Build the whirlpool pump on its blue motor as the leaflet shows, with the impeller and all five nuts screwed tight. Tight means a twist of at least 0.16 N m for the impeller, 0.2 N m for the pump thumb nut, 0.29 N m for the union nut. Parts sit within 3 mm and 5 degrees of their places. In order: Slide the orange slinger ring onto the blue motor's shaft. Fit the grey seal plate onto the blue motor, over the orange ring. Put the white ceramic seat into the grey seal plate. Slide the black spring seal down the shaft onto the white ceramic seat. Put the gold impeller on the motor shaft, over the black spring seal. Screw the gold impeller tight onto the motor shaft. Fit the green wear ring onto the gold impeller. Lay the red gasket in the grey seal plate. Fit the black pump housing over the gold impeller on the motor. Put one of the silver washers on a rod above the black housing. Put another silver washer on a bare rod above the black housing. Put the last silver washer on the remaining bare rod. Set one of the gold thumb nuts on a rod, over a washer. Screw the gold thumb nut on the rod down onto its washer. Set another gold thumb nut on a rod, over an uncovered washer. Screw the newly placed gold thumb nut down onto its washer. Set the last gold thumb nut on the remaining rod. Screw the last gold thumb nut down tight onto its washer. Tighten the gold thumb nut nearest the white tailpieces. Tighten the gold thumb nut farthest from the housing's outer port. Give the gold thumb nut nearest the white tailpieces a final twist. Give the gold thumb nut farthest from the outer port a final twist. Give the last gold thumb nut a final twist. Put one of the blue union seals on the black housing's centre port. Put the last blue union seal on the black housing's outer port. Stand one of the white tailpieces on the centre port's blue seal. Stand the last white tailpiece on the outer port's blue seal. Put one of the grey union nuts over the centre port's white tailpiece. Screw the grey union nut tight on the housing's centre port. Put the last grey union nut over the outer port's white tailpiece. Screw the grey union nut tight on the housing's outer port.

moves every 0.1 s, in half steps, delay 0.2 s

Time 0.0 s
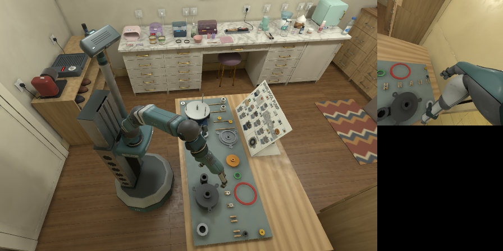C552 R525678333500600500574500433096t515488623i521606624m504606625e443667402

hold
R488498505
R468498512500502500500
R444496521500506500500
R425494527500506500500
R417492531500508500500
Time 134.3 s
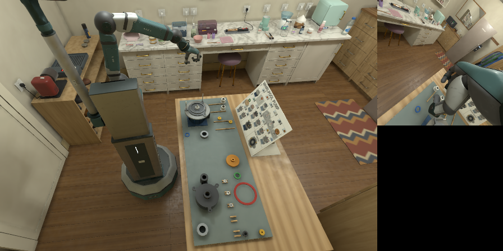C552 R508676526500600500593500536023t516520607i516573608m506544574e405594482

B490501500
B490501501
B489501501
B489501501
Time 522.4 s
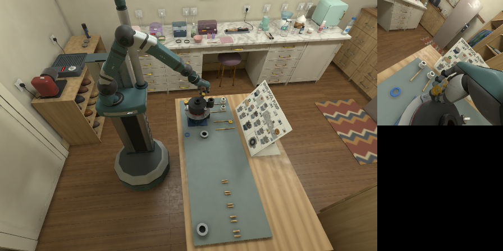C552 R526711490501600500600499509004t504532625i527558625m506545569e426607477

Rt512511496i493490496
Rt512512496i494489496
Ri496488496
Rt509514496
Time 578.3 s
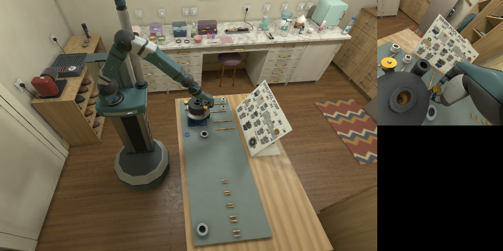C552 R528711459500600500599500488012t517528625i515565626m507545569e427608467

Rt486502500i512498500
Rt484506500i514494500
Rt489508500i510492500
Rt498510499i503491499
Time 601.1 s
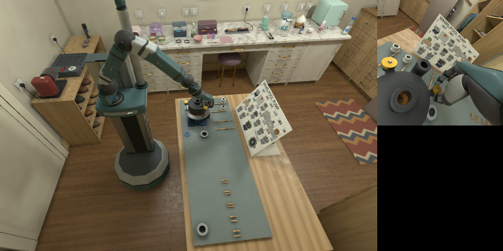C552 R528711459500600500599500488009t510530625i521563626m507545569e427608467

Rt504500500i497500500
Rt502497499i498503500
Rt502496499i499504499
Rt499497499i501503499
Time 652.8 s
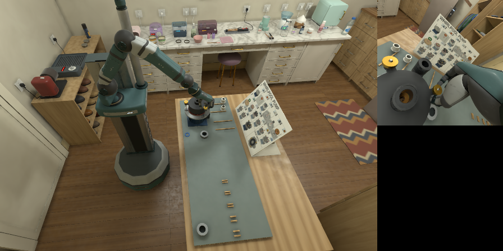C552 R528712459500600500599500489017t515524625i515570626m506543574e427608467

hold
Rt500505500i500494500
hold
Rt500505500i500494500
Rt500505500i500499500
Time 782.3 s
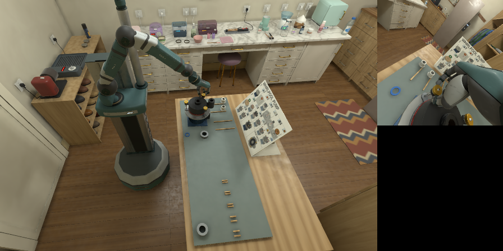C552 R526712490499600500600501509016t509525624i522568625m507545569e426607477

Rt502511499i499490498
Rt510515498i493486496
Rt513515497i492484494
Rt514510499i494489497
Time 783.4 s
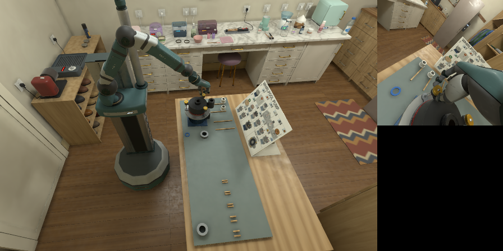C552 R526712490499600500600501510003t502534624i526559625m507545569e426608477

hold
Rt500499500i500504500
Rt495498499i503506500
Rt495498499
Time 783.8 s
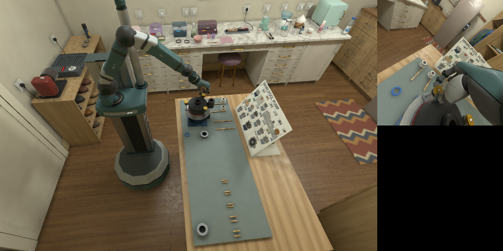C552 R526712491499600500600501510006t508531625i525559625m507545569e426608477

Rt496499499i504502500
Rt496501500i503499500
Rt496503500i503498500
Rt498504500i502497500
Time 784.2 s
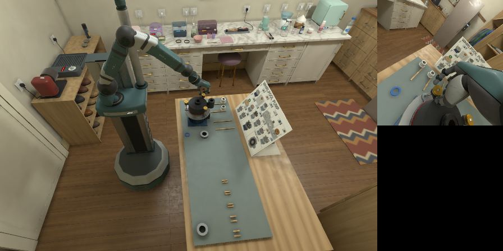C552 R526712490499600500600501509010t502529623i529564625m507545569e426608477

Rt502507500i499494499
Rt508511499i494488497
Rt512515498i491485495
Rt514510499i493489496
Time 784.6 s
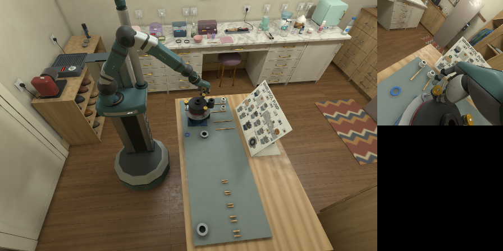C552 R526712490499600500600501509003t500534624i530559625m507545569e426608477

Ri495489496
Ri496490497
hold
Rt513510498
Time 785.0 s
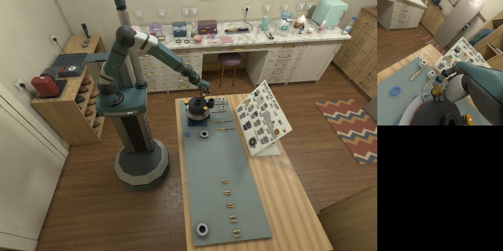C552 R526712490499600500600501509002t502535624i527558625m507545569e426608477

Ri496489496
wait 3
Rt511514497i496488495
Rt505507499i498495497
Rt499498500i502503499
Rt499496500i504505500
Rt502494501i500507501
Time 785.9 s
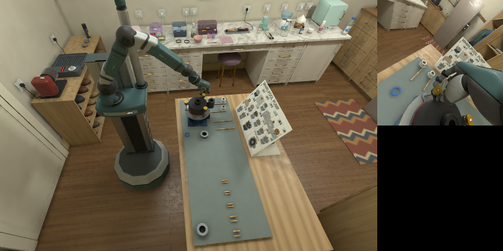C552 R526712490499600500600501510002t501534623i526558625m507545569e426608477

Rt507493501i494507501
Rt512494500i488506500
Rt513496500i489504500
Rt499501500i501500500m500500501
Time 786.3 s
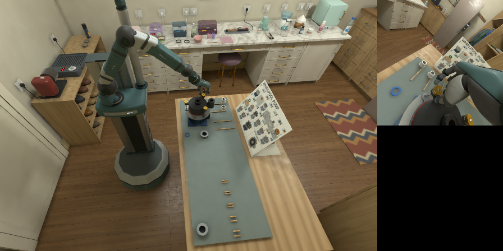C552 R526712490499600500600501509013t505528624i525566625m507545569e426608477

Rt503499500i498501500m500499504
Rt503499500i497500500m499499505
Rt505506500i495499500
Rt502505500i498497500
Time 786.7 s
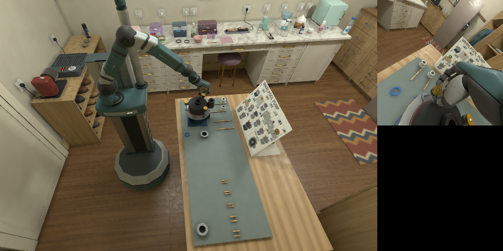C552 R526712490499600500600501509015t510526624i520568625m507545570e426608477

Ri500496500m500500501
Rt500499500i500495500
Rt501502499i500498499
Rt501509498i501493498m500500498
Rt502515496i502488496m500500497
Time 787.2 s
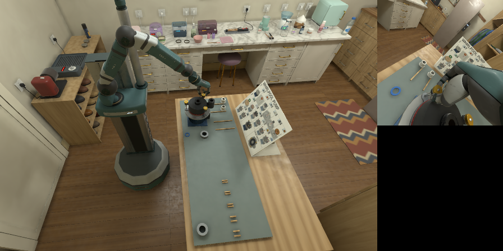C552 R526712490499600500600501509012t515528624i515566626m506544574e426608477

Rt502516495i502486496
Rt501515496m500500497
Rm500500497
Rm500500497
Rm500500497
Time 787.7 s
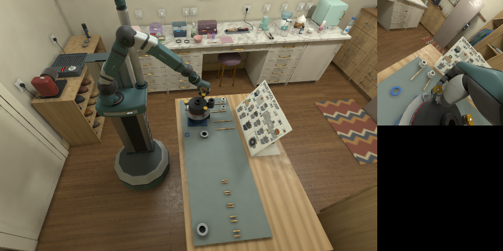C552 R526712490499600500600501509009t515530624i516565625m506544571e426608477

hold
Rm500500497
hold
Rm500500497
hold
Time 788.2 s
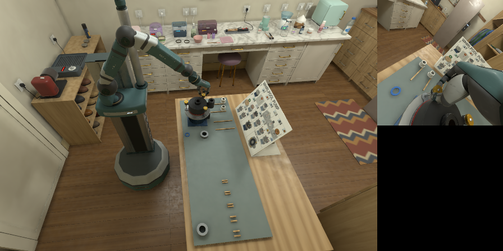C552 R526712490499600500600501509009t515530624i516565625m506544566e426608477

hold
Rm500501498
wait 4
Rt501510497i501491497m500500501
Rt500497500i500503500m500500502
Rt498495500i501505500m500500503
Rt494497500i506503500
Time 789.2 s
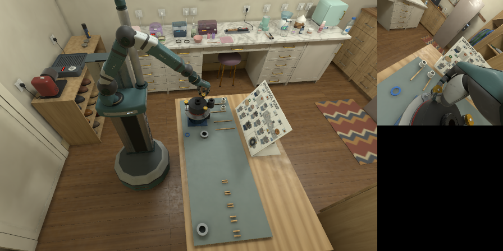C552 R526712490499600500600501509010t515530624i516565625m506545563e426608477

Rt488502500i511499500m500500502
Rt486506500i514494500m500499502
Rt490508500i510492500
Rt498510500i502491499m500500502
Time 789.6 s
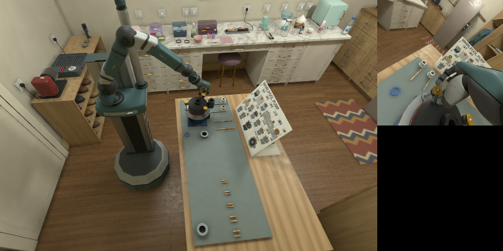C552 R526712490499600500600501509015t509527624i522569625m506545565e426608477

Rt508514499i495487497
Rt513516497i492484495
Rt515511499i494489497m500500501
Rt514510498i494490496
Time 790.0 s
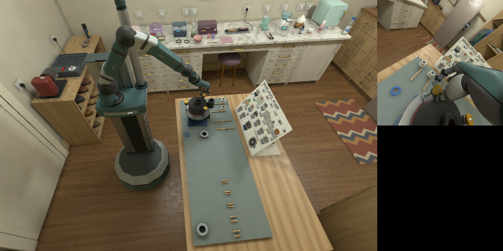C552 R526712490499600500600501509000t501536625i529558624m506545568e426608477

Rt514511497i493490495
Rt514512496
Rt516513496i494489495
Rt517514495i494489495
Ri494488495
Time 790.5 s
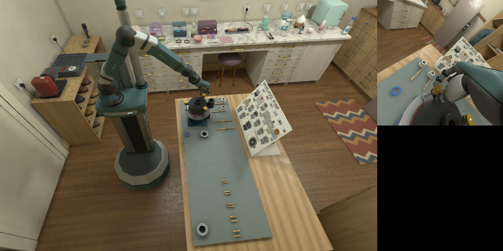C552 R526712490499600500600501509003t502534624i526559624m506544569e426608477

Rt518516495i495488495
Ri497487495
Rt502498500i496505501
R499498487t497491501i497509501
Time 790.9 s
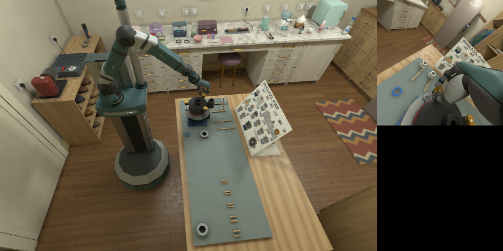C552 R526712491499600500600501510006t512532624i520561624m506544569e426608477

R499498487t496490501i498509501m500500501
Rt493494500i503504500
R500500500t488500500i510500500
Rt484505500i514495500
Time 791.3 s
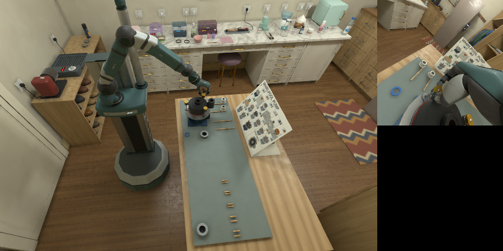C552 R526712490499600500600501509013t518528624i516568625m506544569e426607477

Rt485508500i513493500
Rt494509500i506492499
Rt504512499i497488498
R500500500t512515498i492485496
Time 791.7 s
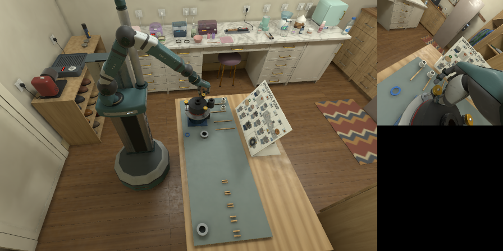C552 R526712490499600500600501509012t504529624i528566625m506544569e426607477

Rt515511499i493488496
hold
Ri495490496
Rt514511498i495490496
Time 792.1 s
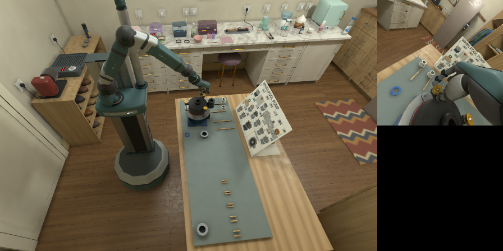C552 R526712490499600500600501509001t502536625i528558625m506544569e426607477

hold
Rt514511497i495490495
hold
Rt515512497i495490495
hold
Rt512515496i496488495
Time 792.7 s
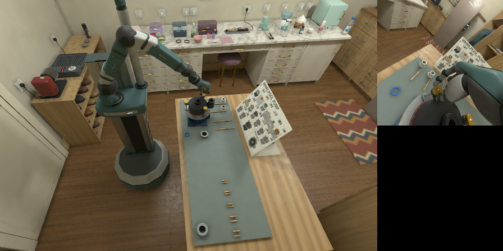C552 R526712490499600500600501510003t502534624i525559624m506544569e426608477

Rt509510498i498493497
Rt504500500i501502500
Rt502495501i503507501
Rt504495501i501507501
Rt506495501i496507501
Rt509496500i492505500
Rt510497500i491503500
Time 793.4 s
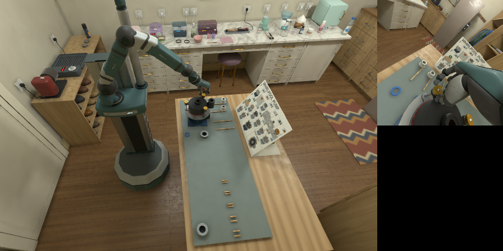C552 R526712490499600500600501509008t503531624i527564625m506544569e426608477

Rt499500500i501499500
Rt501499500i497499500m500499503
Rt503498500i497499500m500499505
Rt505501500i494503500
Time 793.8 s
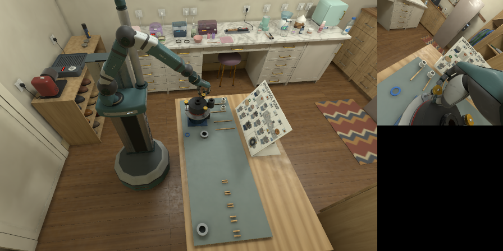C552 R526712490499600500600501509016t513527624i519570625m506544569e426608477

Rt503506500i497498500
Rt501505500i499497500
Rt501505500i500496500
Rt500499500i500495500
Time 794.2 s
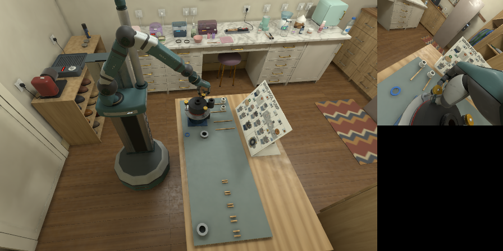C552 R526712490499600500600501509014t515528624i515570625m506543574e426608477

Rt501509497i501492498
Rt503525491i504477492m500500497
Rt505539481i507464482
Rt505541479i506462480m500500497
Rm500500497
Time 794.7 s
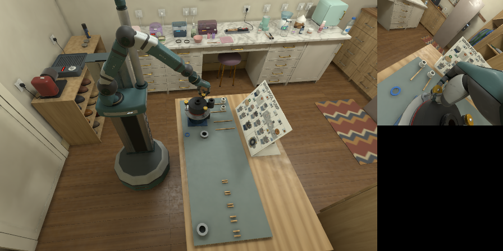C552 R526712490499600500600501509009t515530624i516565625m506543574e426608477

Rm500500497
Ri506463480m500500497
Rm500500497
R500498500
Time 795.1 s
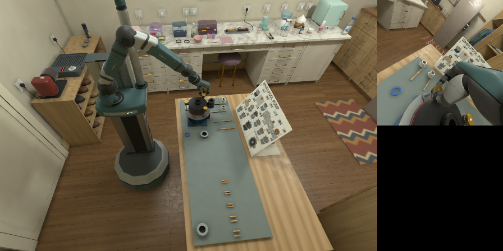C552 R526712490499600500600501509007t516532624i517564625m506544570e426608477

Rm500500497
hold
Rm500500497
hold
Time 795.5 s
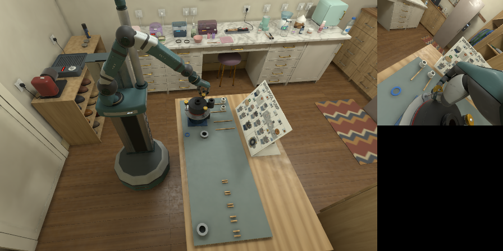C552 R526712490499600500600501509007t515532624i516564625m506544566e426607477

hold
Rm500501499
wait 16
R499498499503502500500
R499498499503504500500
hold
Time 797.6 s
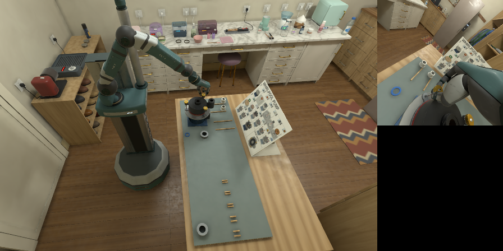C552 R526712490499600500600501509008t515532624i516564625m506545563e426607477

hold
Rt504529488i504472488
Rt501509498i501491498
Rt500499500i499501500
Rt500497500i499503500
R499500499t500494500i499505500m500500501
